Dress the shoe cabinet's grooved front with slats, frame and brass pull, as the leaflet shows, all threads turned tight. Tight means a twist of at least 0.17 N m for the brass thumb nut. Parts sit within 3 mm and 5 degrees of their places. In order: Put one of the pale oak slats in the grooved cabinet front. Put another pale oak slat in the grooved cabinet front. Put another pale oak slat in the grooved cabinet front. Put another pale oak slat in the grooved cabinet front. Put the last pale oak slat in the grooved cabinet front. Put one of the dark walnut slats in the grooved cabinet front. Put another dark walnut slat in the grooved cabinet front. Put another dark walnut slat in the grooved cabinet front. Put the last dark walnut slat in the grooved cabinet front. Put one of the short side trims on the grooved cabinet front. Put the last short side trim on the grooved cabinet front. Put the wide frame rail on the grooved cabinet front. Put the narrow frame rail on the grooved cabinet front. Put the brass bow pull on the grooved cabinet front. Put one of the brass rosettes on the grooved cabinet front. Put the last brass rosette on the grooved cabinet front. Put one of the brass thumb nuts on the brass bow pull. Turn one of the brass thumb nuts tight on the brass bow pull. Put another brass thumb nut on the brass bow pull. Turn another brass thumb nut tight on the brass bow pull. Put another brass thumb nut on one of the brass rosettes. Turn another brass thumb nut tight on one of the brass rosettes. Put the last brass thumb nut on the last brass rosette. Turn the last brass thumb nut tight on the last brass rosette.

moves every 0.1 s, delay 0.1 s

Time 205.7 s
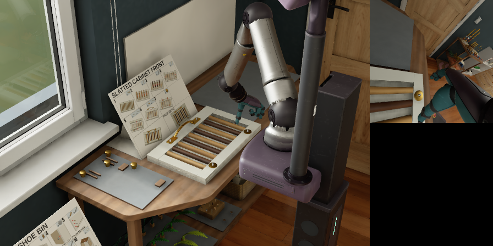C533 R558815742499600501589500545080t515498624i523591625m506595625r490540566l479539560e556683698

R450500472504495503500i500488500m500488500
R444500468504494503500i500489500m500488500
R442500467504494503500t500501498i500488500m500488500
R441499466504494503500t500506499i500495500m500488500
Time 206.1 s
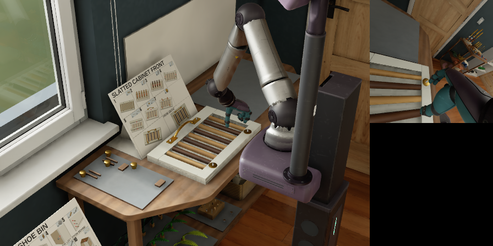C533 R542816734497600504587501550061t515504625i523579626m506582625r490540566l479539560e547683693

R441499466504494504500t500509500i500495500m500490500e467502482
R440499466504494504500t500511500i500496500m500495500
R440500467504494504500t500511500m500497500
R440500467504494504500t500511500i500498500
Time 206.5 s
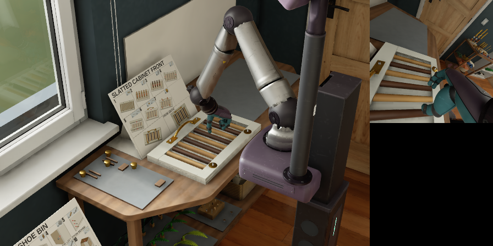C533 R522815723492599509583501556042t515514625i523571626m506572625r490540566l479539560e537684688

R441500467504494504500t500503499i500498499m500497499l500500499
R441500467504494504500t500502500i501500500m500499500l500501500
R441499467505494503500t500503500i500499500m500499500
R441500467505494503500t500502500i500501500m500501500
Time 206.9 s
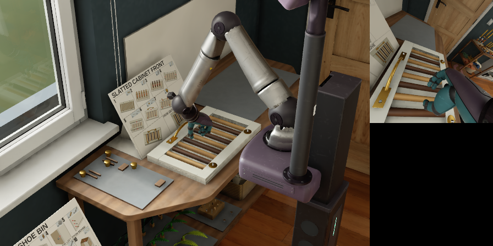C533 R502815713487598513579502562034t515520624i524570625m506569625r490540566l479539559e527687682

R441500467505493504500t500502500m500501500
R441500467504493504500t500501500i500501500
R441499467504493504500
R441499468504494504500
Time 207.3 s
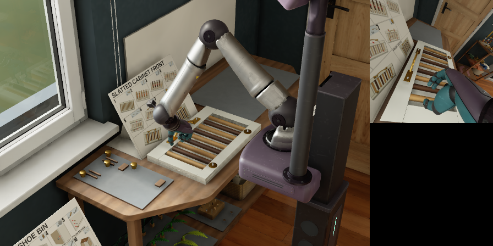C533 R479815700482597518573501568032t515523624i524570625m506570625r490540566l479540560e517692675

R439499471504494504500
R438500476505494504500
R436500485505493504500
R436500497505493505500
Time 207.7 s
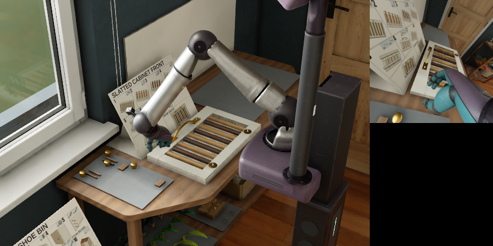C533 R457815692477595521568500573032t515523625i524570625m506570625r490540566l479540560e508700668

R437499510504493505500
R440499522504493506500
R442499532504493505500
R445500537504493505500
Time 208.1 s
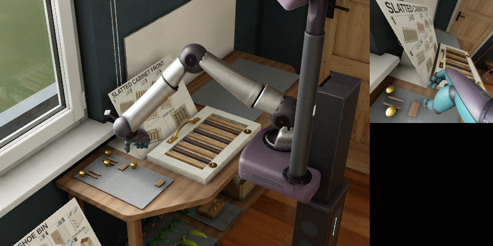C533 R438815696471593523563500578032t515523625i524570625m506570625r490540566l479540560e502710666

R449505538503494505500
R458519533503495504500
R470530525502496504500
R484535515
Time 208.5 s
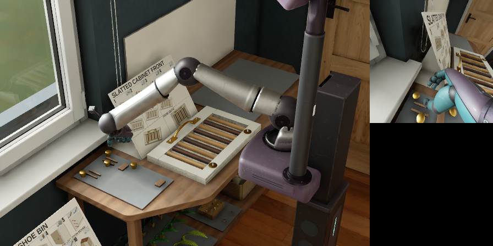C533 R421819707466591524558500582032t515523625i524570625m506570625r490540566l479540560e498726667

R494529507
R500518503
R502508501
hold
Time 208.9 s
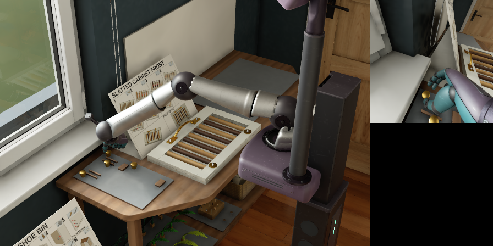C533 R418828710464590524556500583032t515523625i524570625m506570625r490540566l479540560e496733667

hold
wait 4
R502499501
hold
hold
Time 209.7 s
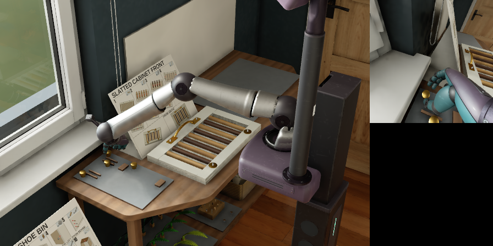C533 R419828710464590524556500583032t515523625i524570625m506570625r490540566l479540560e497733667

hold
R500505501500499500500
R499511501
R497515502
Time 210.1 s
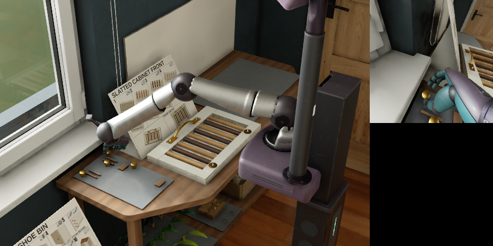C533 R418830710464590524556500583032t515523625i524570625m506570625r490540566l479540560e496735667

R496515503
R497510503501500500500
hold
hold
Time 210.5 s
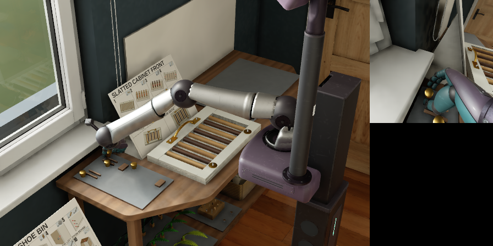C533 R417834711464590525556500583032t515523625i524570625m506570625r490540566l479540560e496740666

Rt500505500i500495500m500495500
hold
Rt500505500i500495500m500495500
Rt500505500i500495500m500495500
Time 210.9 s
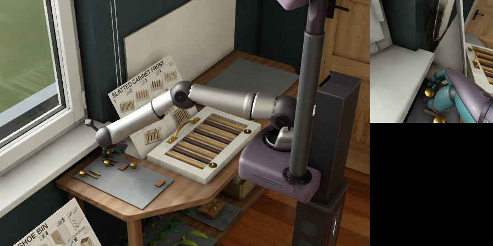C533 R417834711464590525556499583023t516528625i524565625m506565625r490540566l479540560e496741666

Rt499505500i500495500m500495500
Rt499500500i500495500m500498500
Rt500505498i500499499m500498499
Rt500511497i499497499m500496498r500500498l500500498
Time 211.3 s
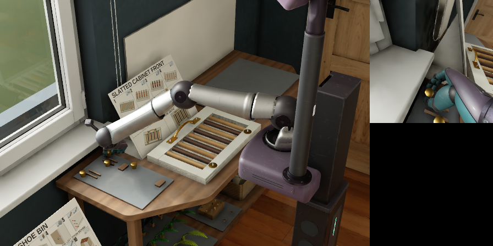C533 R417834711464590525556499583020t516528625i524563626m506563626r490540566l479540560e496740666

Rt501517495i499495498m500494497r500500497
Ri499494498l501500497
Ri499492498m500493497r500500497
R503495499r500500497l501500498
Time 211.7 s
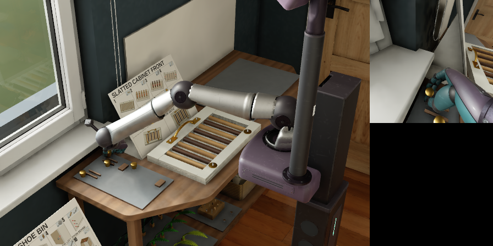C533 R417834711464590525556499583018t516530624i524563625m506564625r490540563l479540557e496741666

R505491498l500500498
R507486497r500500497l500500498e501481499
R508482496
R506475497r500501497l500501498
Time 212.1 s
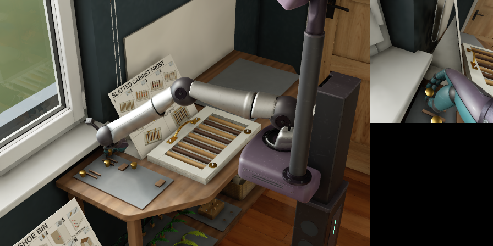C533 R418831710464590525556499583018t515530624i524563626m507563625r491540560l479540555e496735666

R505470496500498500500
R507469490500492500500
R512472482499485500500r499501498l500501498
R516481475500480500500
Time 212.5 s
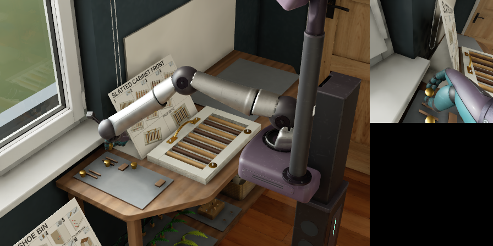C533 R420821707462590522549499587018t515530624i524563626m507563625r490541557l479541553e498722667

R519490472500477500500
R519497470500476500500r500502499
R520499470499475499500
R520499470499475499500
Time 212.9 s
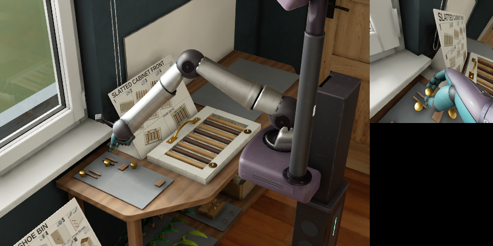C533 R426819697457590511524499597018t515530624i524563626m507563625r490543556l478542551e503708666

R519499470499475500500
R519499470500476500500
R519499470500476500500
R519499473500476500500
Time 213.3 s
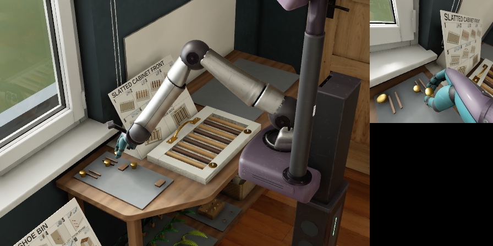C533 R432819685456590497492499600018t515530624i524563626m507563625r490543556l478542551e506700663

R519499477499475500500
R519499481499475500500
R520500485499475500500t502514496
R519499490500475500500
